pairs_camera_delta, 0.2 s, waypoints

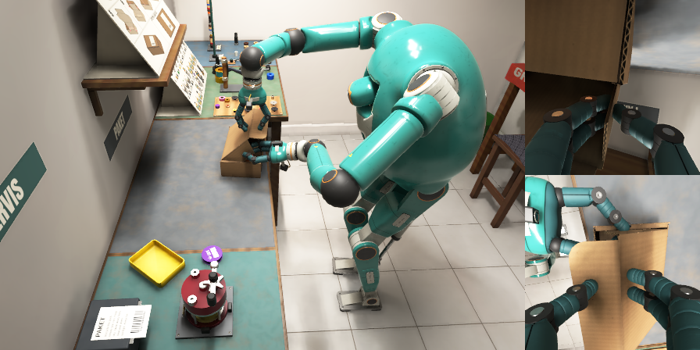R -33 -166 1248, -1 77 64, -100 -5 5, 32, tips 0 -25 146, 12 24 147, -12 24 146. L -52 -74 1251, -94 2 34, -24 67 -70, 0, tips 0 7 145, 12 -7 146, -12 -8 146. Base. Camera 838, 0 -77 -63

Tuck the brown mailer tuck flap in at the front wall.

R: position x=+1 y=+3 z=+2 rotation rx=-0.1 ry=+0.3 rz=+0.4 grip=+1 thumb thumb_x=+0 thumb_y=-1 thumb_z=+0 index index_x=+0 index_y=+0 index_z=+0 middle middle_x=+0 middle_y=+0 middle_z=+0 | L: position x=-1 y=+0 z=+0 rotation rx=+0.1 ry=+0.0 rz=-0.2 grip=+2 thumb thumb_x=+0 thumb_y=+3 thumb_z=+0 index index_x=+0 index_y=-3 index_z=+1 middle middle_x=+0 middle_y=-3 middle_z=+0 | base forward=+0 left=+0 turn_left=+0.0
